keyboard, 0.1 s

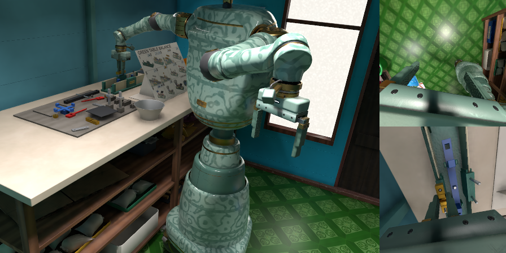R -379 513 1981, -1 100 -1, 88 0 -47, 17. L 229 334 724, 0 100 0, -63 0 78, 110. Base. Camera 603, 3 39 92, 100 -7 0

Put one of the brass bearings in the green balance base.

R> f3 x17
